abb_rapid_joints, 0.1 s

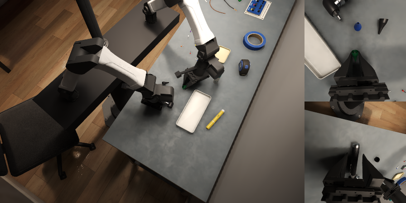R joints 30 32 103 40 72 17, 338 -65 821, -7 32 -95, -22 92 32, 44. L joints 17 45 84 51 75 88, 445 89 813, -9 -25 -96, -95 33 0, 19. Camera 659 -382 1743, -29 30 -91, 78 62 -4
T_ROB_R: MoveAbsJ [29.9,31.7,102.6,39.7,72.0,17.3], vmax, fine, tool0;
T_ROB_R: g_MoveTo 44.0;
T_ROB_L: MoveAbsJ [17.2,44.7,84.3,51.4,74.5,88.1], vmax, fine, tool0;
T_ROB_L: g_MoveTo 18.7;

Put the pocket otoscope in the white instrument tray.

T_ROB_R: MoveAbsJ [29.9,31.8,102.8,39.4,72.0,17.3], vmax, fine, tool0;
T_ROB_L: MoveAbsJ [17.2,44.7,84.4,51.4,74.4,88.1], vmax, fine, tool0;
T_ROB_L: g_MoveTo 14.4;
